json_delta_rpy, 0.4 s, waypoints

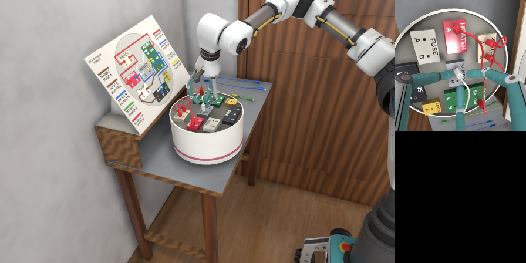R 672 -122 954, 21 -18 -96, 74 -62 28, 26, tips 0 -19 200, 17 10 199, -17 10 199. Base. Camera 351 764 1553, 29 -73 -61, -94 -32 -7

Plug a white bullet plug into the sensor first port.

{"arm": {"position": {"x": -0.2, "y": 0.4, "z": -1.2}, "grip": 0.08, "thumb": {"thumb_x": 0.0, "thumb_y": 7.6, "thumb_z": 0.0}, "index": {"index_x": -5.0, "index_y": -2.6, "index_z": 0.0}, "middle": {"middle_x": 5.2, "middle_y": -2.6, "middle_z": 0.0}}, "base": {"forward": -0.2, "left": 0.1, "turn_left": 0.0}}
